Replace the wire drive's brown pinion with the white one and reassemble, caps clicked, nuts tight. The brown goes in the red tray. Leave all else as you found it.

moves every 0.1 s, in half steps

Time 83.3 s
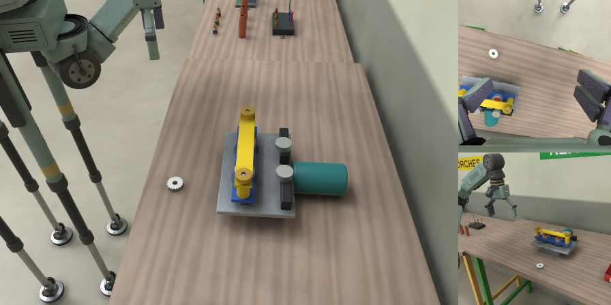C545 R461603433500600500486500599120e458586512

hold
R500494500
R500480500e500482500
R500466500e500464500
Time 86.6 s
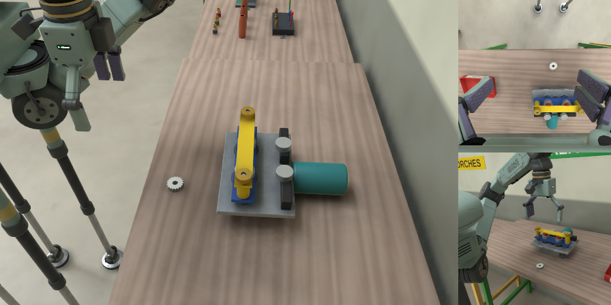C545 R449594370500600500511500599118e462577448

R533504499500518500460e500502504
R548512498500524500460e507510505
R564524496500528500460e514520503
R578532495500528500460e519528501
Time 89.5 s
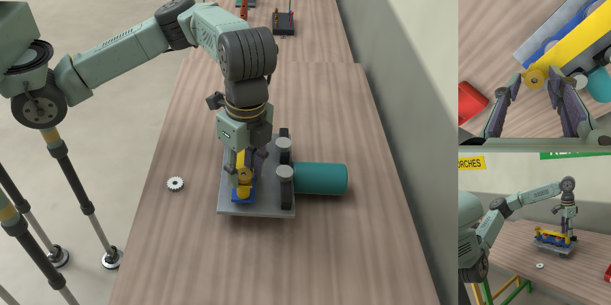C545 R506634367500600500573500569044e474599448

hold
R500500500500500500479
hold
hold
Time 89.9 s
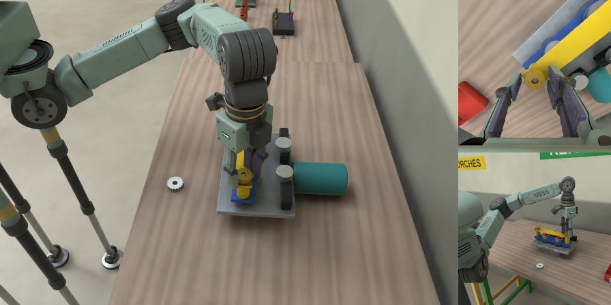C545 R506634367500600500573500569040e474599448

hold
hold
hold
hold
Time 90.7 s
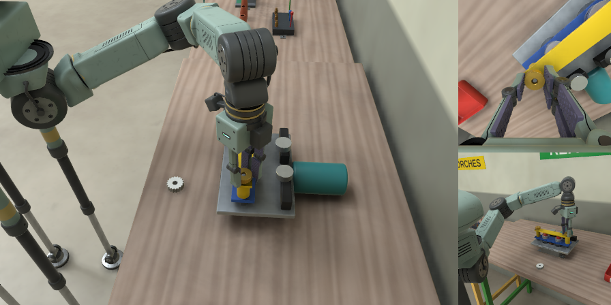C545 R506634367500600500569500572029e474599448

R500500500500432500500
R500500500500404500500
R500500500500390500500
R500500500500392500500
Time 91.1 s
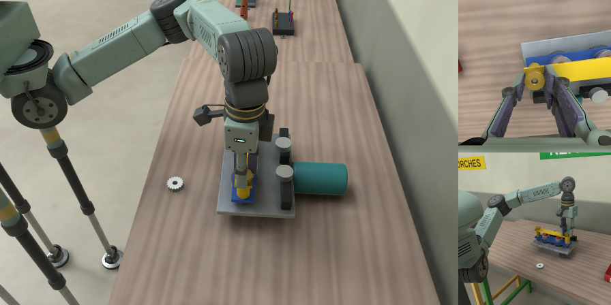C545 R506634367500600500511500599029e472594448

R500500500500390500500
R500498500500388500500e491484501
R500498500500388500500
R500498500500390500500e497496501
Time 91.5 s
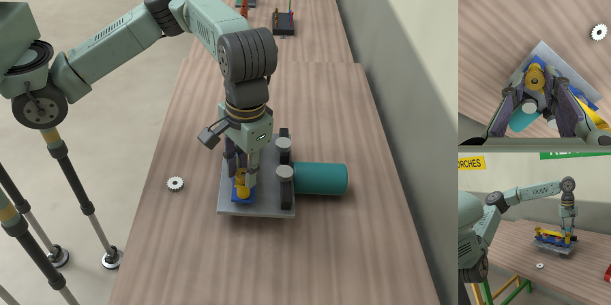C545 R506634367500600500434500575029e470589448

R499498502500390500500e502502501
R499498502500392500500e502504501
R500498500500390500500e500502500
R500498500500390500500e497496501
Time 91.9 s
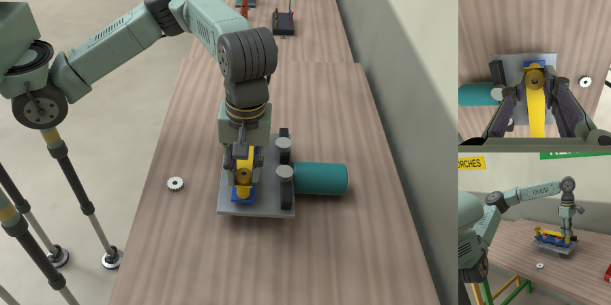C545 R506634367500600500400500503029e470590448

R500498500500388500500e500498500
R499500502500388500500e499498502
R499500502500388500500e502504501
R500500500500390500500e500502500
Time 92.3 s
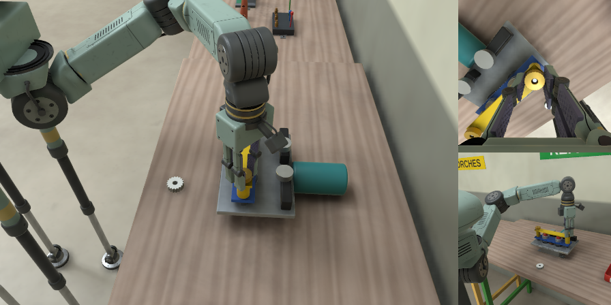C545 R506634367500600500431500427029e470590448

R500500500500388500500e503504499
R500500500500388500500
R500498500500388500500e500500500
R500498500500390500500e500502500
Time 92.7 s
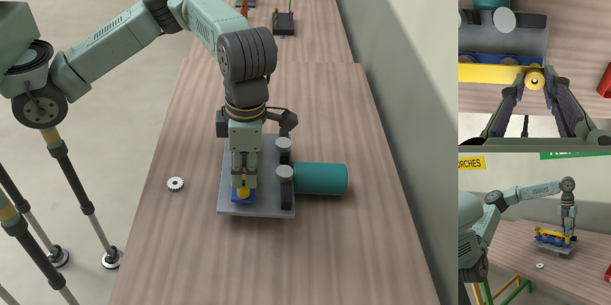C545 R506634368500600500508500400029e470590448

R500498500500388500500e503506499
R500498500500390500500e500498500
R500498500500388500500e500498500
R500498500500394500500e500500500
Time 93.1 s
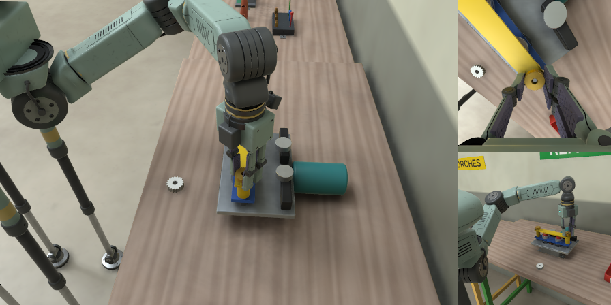C545 R506634368500600500579500439029e470590448

R500498500500402500500
R500500500500422500500
R500500500500452500500
hold
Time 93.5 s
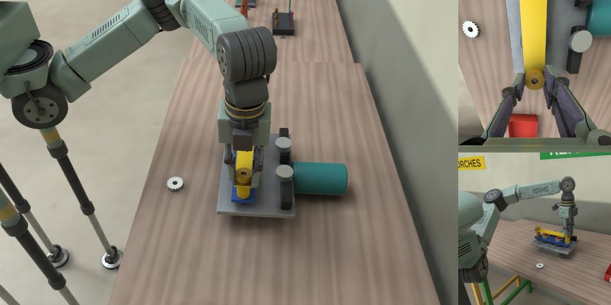C545 R506634368500600500600500492029e468587448

hold
hold
R500500500500516500510
R500500500500536500500
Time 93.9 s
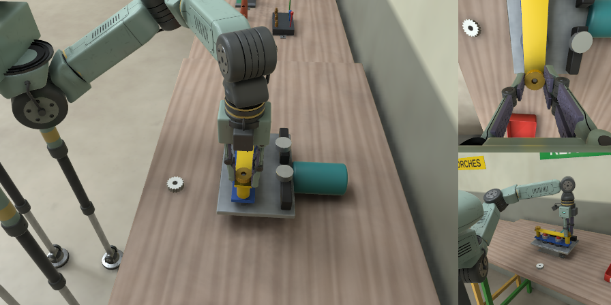C545 R506634368500600500599500489030e469587448

R500500500500566500500
R500500500500590500500
R500500500500602500500
R500500500500604500500e517534496
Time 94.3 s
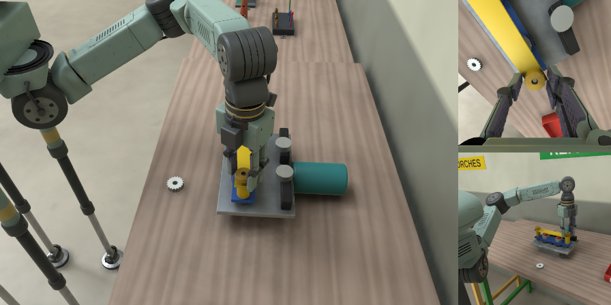C545 R506633368500600500575500433039e471592449

R500500500500604500500
R501500498500606500500
R500500500501606498500
R498502499500606500500e505512498
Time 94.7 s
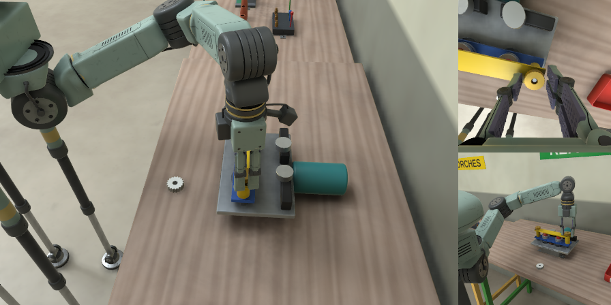C545 R506633368500600500505500400039e474599448

R500500500500602500500e501500498
R500500500500604500500
R500500500500604500500e498494499
R500500500500604500500
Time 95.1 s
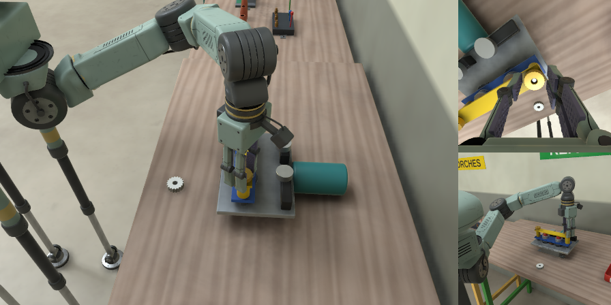C545 R506634367500600500433500426039e474599448

R500498500500604500500e500500500
R500500500500606500500e497494501
R500500500500604500500
R500500500500602500500e503506499
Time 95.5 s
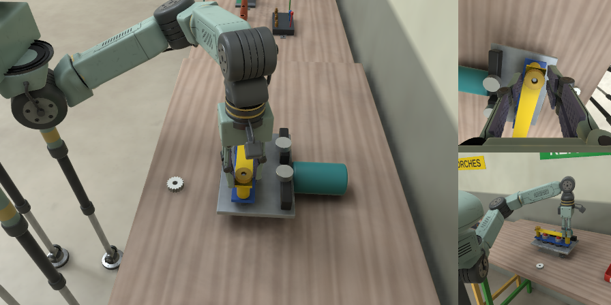C545 R506633368500600500400500496039e474599448

R500502500500604500500e497494501
R500500500500604500500
R500500500500602500500e500500500
R500500500500604500500e497494501
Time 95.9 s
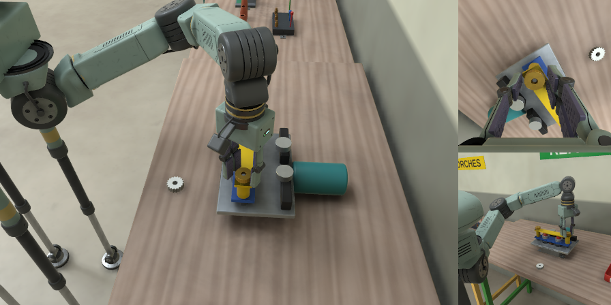C545 R506634367500600500426500567039e474599447

R500500500500606500500
R500500500500604500500e497494501
R500502500500604500500
R500498500500604500500
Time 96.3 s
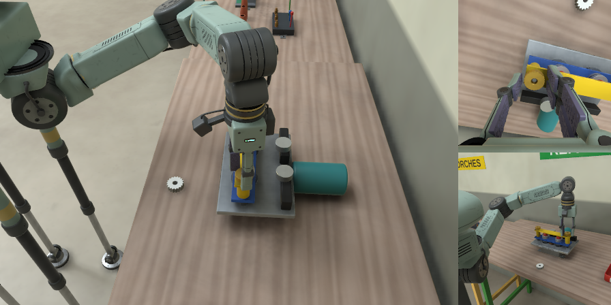C545 R506634368500600500495500600039e474599448

R500500500500606500500e500498500
R500500500500602500500e495488502
R500498500500582500500
R500500500500558500490
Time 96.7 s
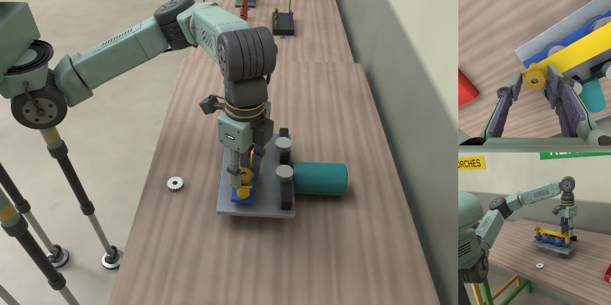C545 R506633367500600500563500578039e474599447

R500502500500528500500
R500500500500502500500
R500500500500480500500
R500500500500462500497
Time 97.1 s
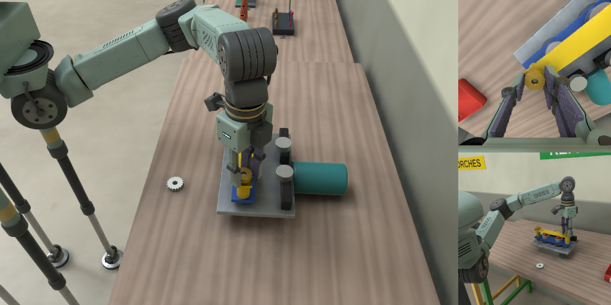C545 R506634367500600500568500574030e474600447

R500500500500432500500
R500500500500404500500
R500500500500392500496
R500500500500390500508
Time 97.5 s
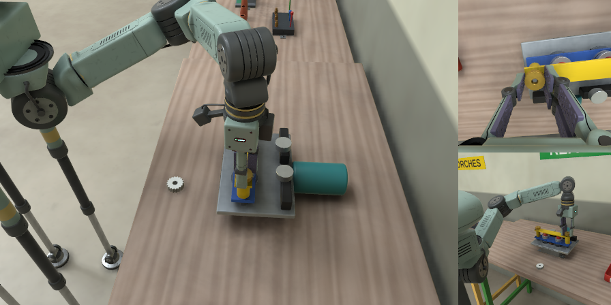C545 R506634367500600500510500599030e472595448

R500500500500388500500
R500500500500390500500
R500500500500390500500e494484500
R500500500500388500500e496490500
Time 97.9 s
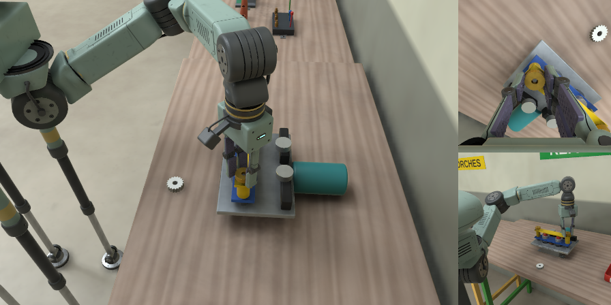C545 R506634367500600500433500574030e470590448

R500500500500390500500e502504501
R500500500500390500500
R500500500500388500500e500500500
R500500500500390500500e502504501
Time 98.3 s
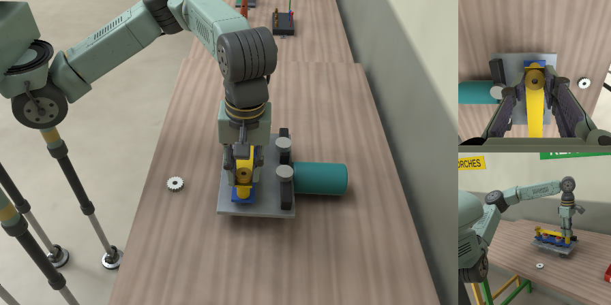C545 R507634367500600500400500499030e470590448

R500500500500392500500e502504501
R500500500500390500500e499500502
R500500500500388500500e502506501
R500500500500390500500e499502502
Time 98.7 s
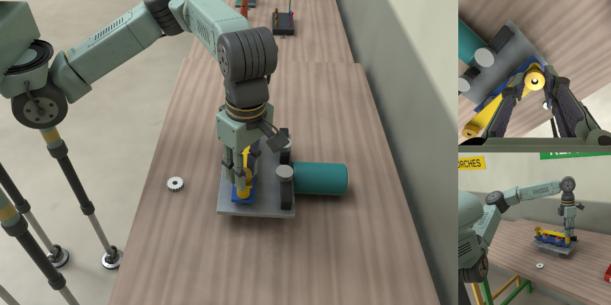C545 R507633367500600500434500425030e470590448

R500500500500392500500e496494500
R500500500500390500500e499500502
R500500500500388500500e499500502
R500500500500388500500e502504501
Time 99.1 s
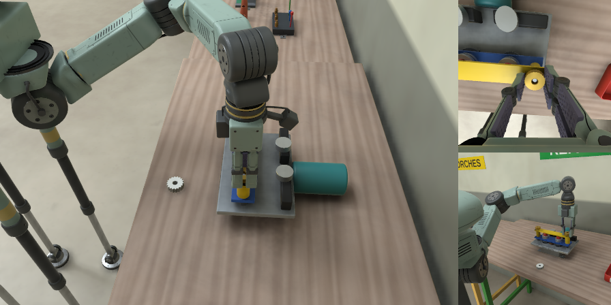C545 R506633368500600500511500401030e470590448

R500500500500390500500
R500500500500390500500e500500500
R500500500500388500500e500500500
R500500500500394500500e500498500
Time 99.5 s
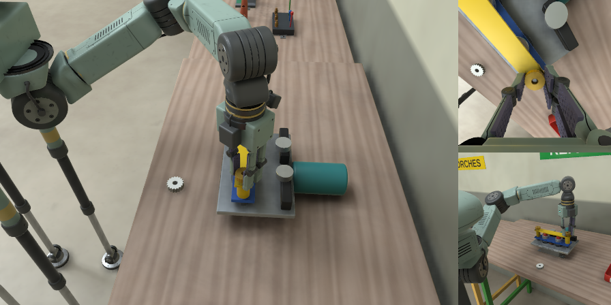C545 R506633368500600500580500440030e470590448

R500500500500404500500e502502501
R500500500500426500500
R500500500500458500500
R500500500500488500500
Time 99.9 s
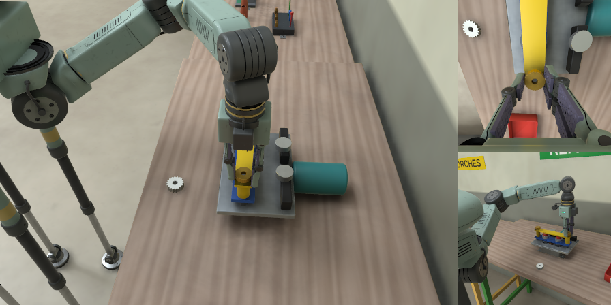C545 R506633368500600500600500491030e469589448

hold
hold
R500500500500516500510
R500500500500536500500
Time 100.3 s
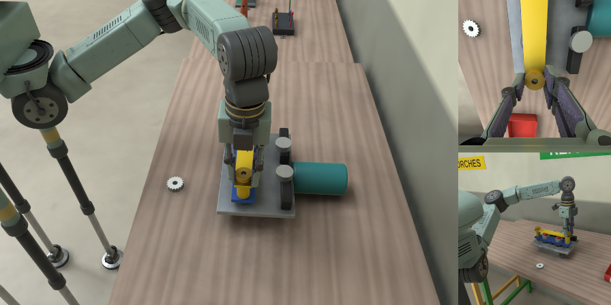C545 R506633368500600500599500488030e469589448

R500500500500566500500
R500500500500592500500e516532498
R501500498501602498500
R500500500501604498500
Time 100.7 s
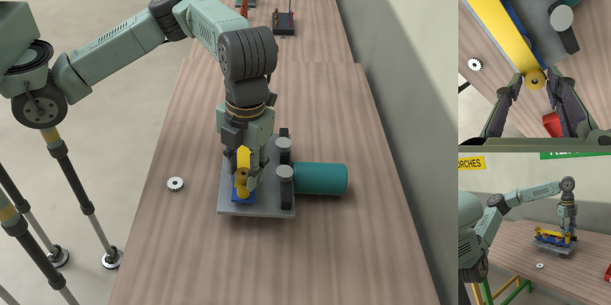C545 R507633367500600500574500433040e472594448

R500500500500604500500
R500500500500602500500
R500500500500604500500e505512498
R500500500500606500500e501502498
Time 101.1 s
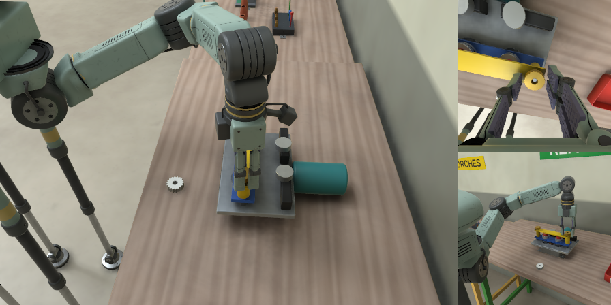C545 R506633367500600500505500400040e474599448

R500500500500604500500
R500500500500604500500e498496499
R500500500500604500500
R500500500501604498500e502504501
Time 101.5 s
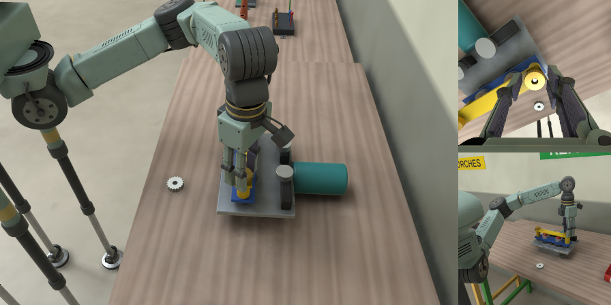C545 R506633368500600500433500426040e474599448

R500502500500604500500e497492501
R500500500500604500500
R500498500500604500500e503508499
R500500500500604500500e497496501
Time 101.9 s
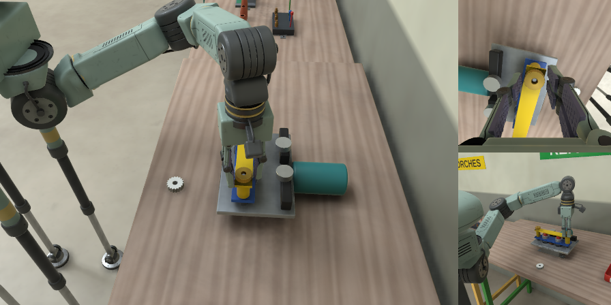C545 R506633367500600500400500495040e474599447

R500500500500606500500
R500500500500606500500e500498500
R500502500500604500500e497492501
R500500500500606500500
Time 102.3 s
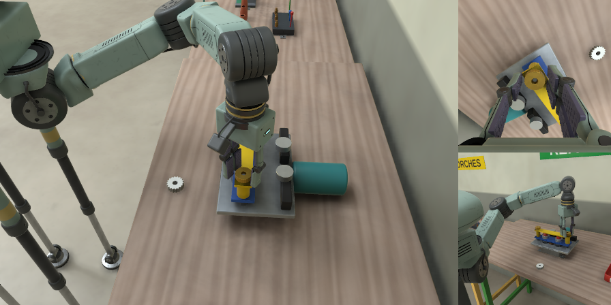C545 R506633368500600500427500568040e474598448

R500498500500604500500e500500500
R500500500500604500500e497494501
R500500500500604500500
R500500500500606500500e500500500
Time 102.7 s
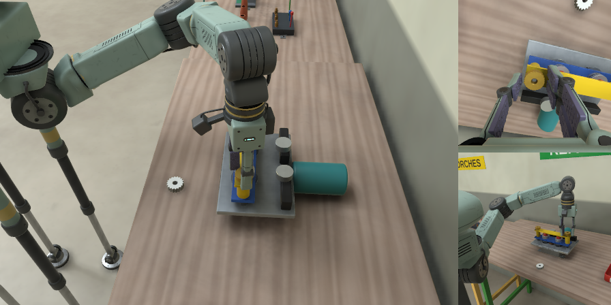C545 R506633368500600500496500600040e474599447

R500502500500606500500e497494501
R498500499500598500500
R500500500500582500500
R500500500500560500489
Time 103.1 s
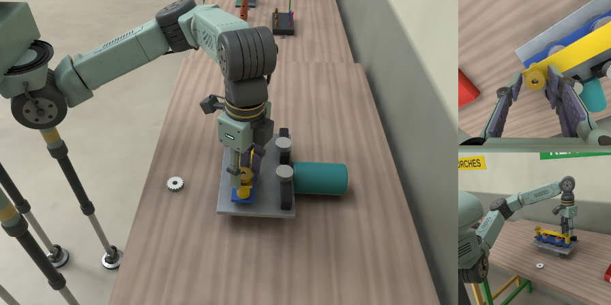C545 R506633368500600500563500577040e475601447

R500500500500528500500
R500500500500502500500
R500500500500480500500
R500500500500462500497
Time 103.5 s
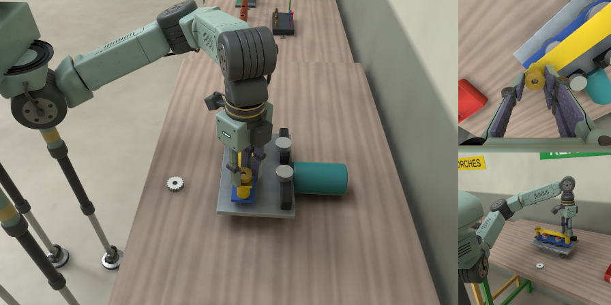C545 R506633367500600500568500573030e475601447

R500500500500432500500
R500500500500404500500
R500500500500392500496
R500500500500388500508
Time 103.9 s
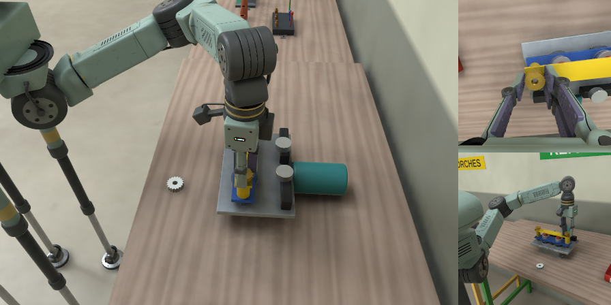C545 R506633367500600500511500599030e473597448

R500500500500388500500
R500500500500388500500
R499500502500390500500
R499500502500388500500e494486500
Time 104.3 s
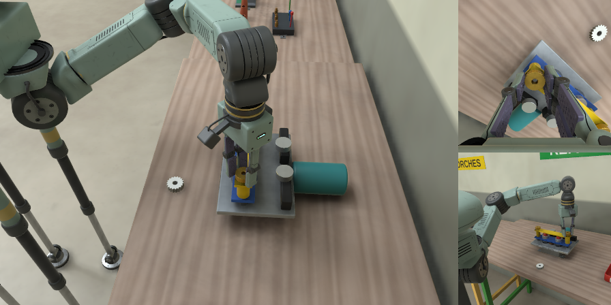C545 R506633367500600500433500574030e470590448

R499500502500390500500
R500500500500390500500e503504499
R500500500500388500500
R499500502499388502500e502502501
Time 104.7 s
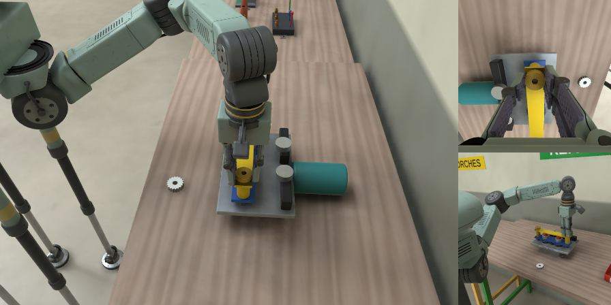C545 R507633367500600500400500501030e470589448

R499500502500388500500e502504501
R500500500500388500500e503506499
R498500499500388500500e501502498
R498500499500390500500e502504501
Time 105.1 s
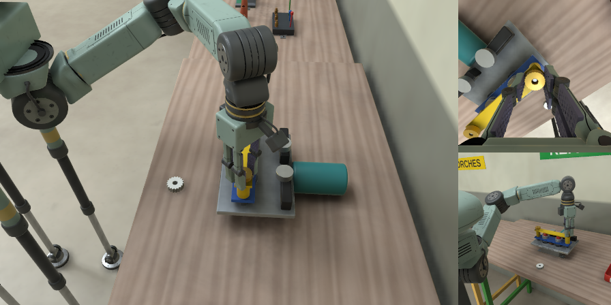C545 R507633368500600500433500426030e470590448

R498500499500388500500e500498500
R498500499500390500500e498494499
R500500500500388500500e500500500
R500500500500390500500e500500500
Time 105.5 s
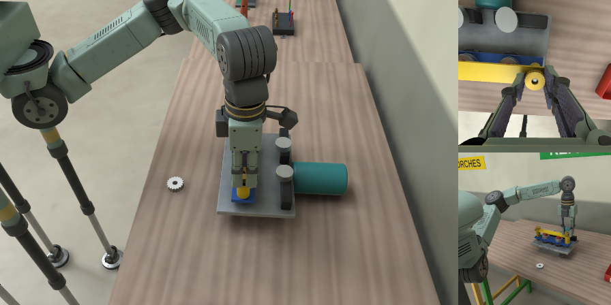C545 R506633368500600500510500401030e470590448

R500500500500390500500e502504501
R500500500500390500500
R500500500500390500500e500502500
R500500500500392500500
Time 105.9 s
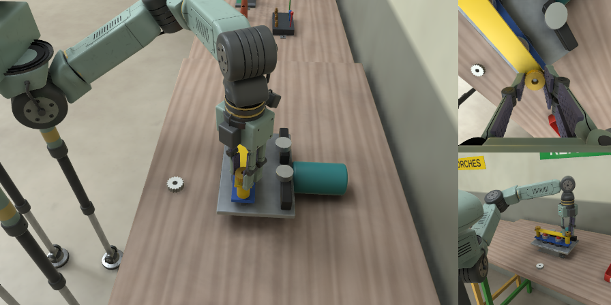C545 R506633368500600500581500441030e470589448

R500500500500406500500e494488500
R500500500500426500500
R500500500500458500500
hold
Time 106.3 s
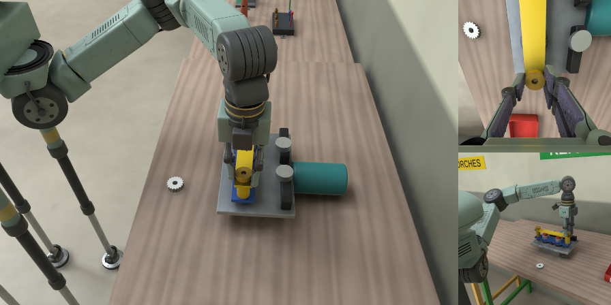C545 R506633368500600500600500491030e468587448

hold
hold
R500500500500516500510
R500500500500538500500
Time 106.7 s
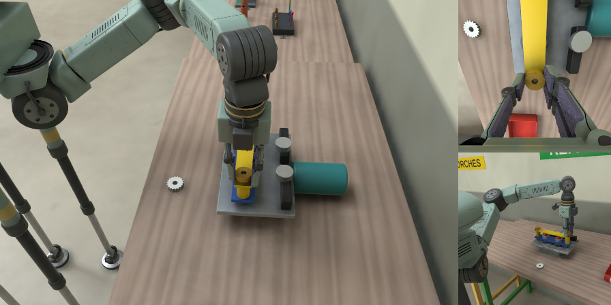C545 R506633368500600500599500487030e468587448

R500500500500568500500
R501500498500596500500
R500500500500606500500
R500500500500612500500
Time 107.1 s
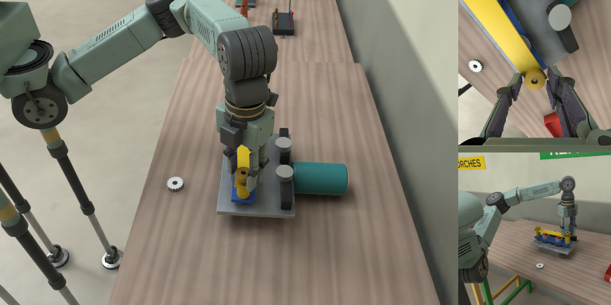C545 R506633367500600500572500431040e471592448

R500500500500612500500
R501500498500610500500e515534495
R500500500500612500500
R500500500500610500500e503506499
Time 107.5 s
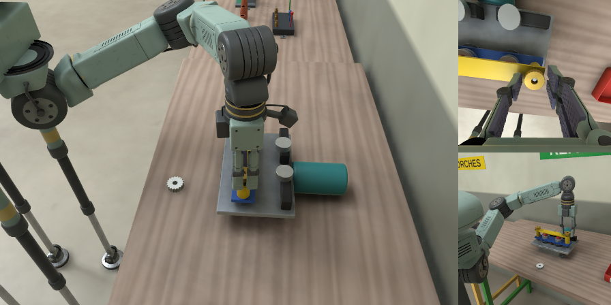C545 R506633367500600500495500400040e474599447

R500500500500610500500
R500500500500610500500e503504499
R500502500500612500500e497494501
R500500500500610500500
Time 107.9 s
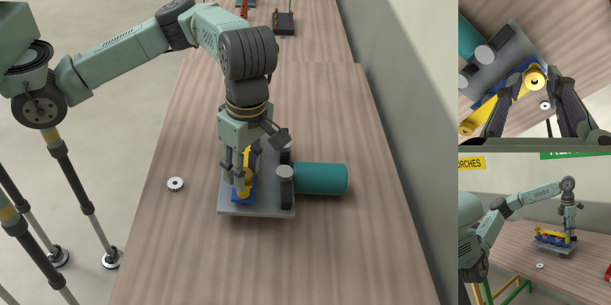C545 R507633367500600500423500436040e474599447

R500500500500612500500e500500500
R500500500500612500500e497494501
R499500502500610500500
R500500500500608500500e499500502
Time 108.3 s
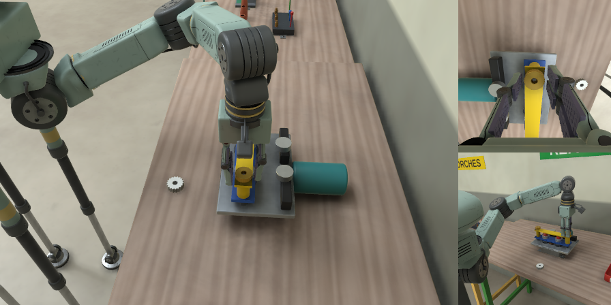C545 R506633368500600500401500515040e474599447

R501500498500610500500
R500498500500610500500e497494501
R500502500500610500500e497494503
R500500500500610500500
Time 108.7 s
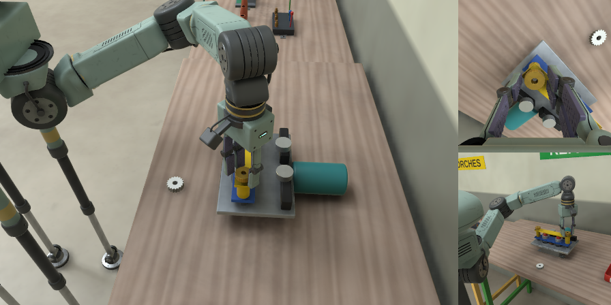C545 R506633368500600500444500583040e474598447

R500500500500610500500e499500502
R500500500500610500500e497494501
R500498500500612500500e500502500
R500500500500610500500e497496501
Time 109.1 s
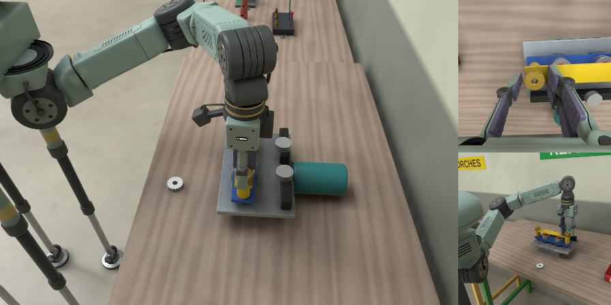C545 R506633367500600500523500597040e474599447

R500502500500598500500
R500500500500578500489
R500500500500542500500
R500500500500508500500
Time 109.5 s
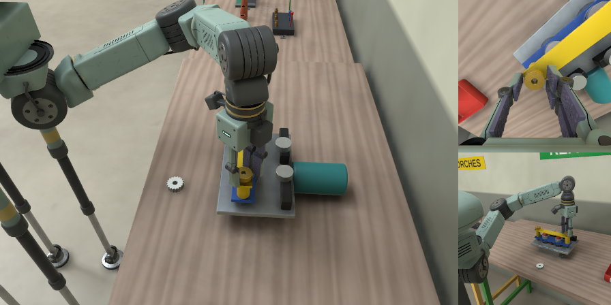C545 R506633368500600500572500569035e475600447

R500500500500482500500
R500500500500462500497
R500500500500432500500
R500500500500404500500
